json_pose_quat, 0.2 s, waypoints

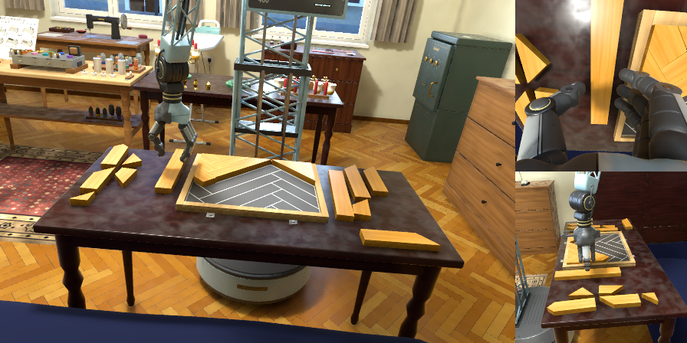R 453 -315 78, 0 0 -100, -1 100 0, 56, tips 0 -40 176, 30 39 178, 0 39 178, -30 39 178. Camera 1653 -26 612, -90 0 -43, -4 100 8
{"arm": {"position": [0.453, -0.315, 0.078], "rotation": [0.001, -0.006, 1.000, 0.000], "gripper": 0.056, "thumb": [0.000, -0.040, 0.176], "index": [0.030, 0.039, 0.178], "middle": [0.000, 0.039, 0.178], "ring": [-0.030, 0.039, 0.178]}}

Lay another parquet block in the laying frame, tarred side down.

{"arm": {"position": [0.452, -0.316, 0.056], "rotation": [0.000, -0.007, 1.000, 0.001], "thumb": [0.000, -0.041, 0.176], "index": [0.030, 0.038, 0.178], "middle": [0.000, 0.038, 0.178], "ring": [-0.030, 0.038, 0.178]}}
